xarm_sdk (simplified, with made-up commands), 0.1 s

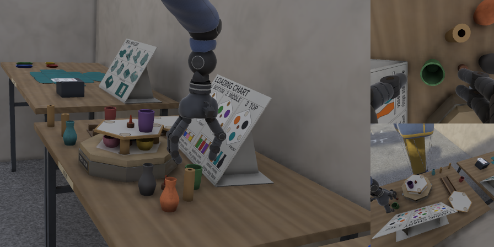R 742 -451 99, 0 0 -100, -99 14 0, 84, tips 0 -54 177, 15 52 178, -15 52 178. Base. Camera 151 -1544 507, 44 86 -25, 90 -44 7
arm.set_servo_cartesian([742.3, -450.8, 98.8, 179.8, 0.0, -98.0])
arm.set_gripper_position(467)
arm.move_thumb(0.0, -53.8, 176.5)
arm.move_index(15.2, 52.1, 178.0)
arm.move_middle(-15.2, 52.5, 178.4)
base.move(0.0, 0.0, 0.0)

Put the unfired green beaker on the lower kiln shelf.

arm.set_servo_cartesian([744.0, -452.6, 74.9, 179.8, 0.0, -98.0])
arm.set_gripper_position(338)
arm.move_thumb(0.0, -42.4, 176.5)
arm.move_index(15.2, 40.6, 178.0)
arm.move_middle(-15.2, 41.0, 178.3)
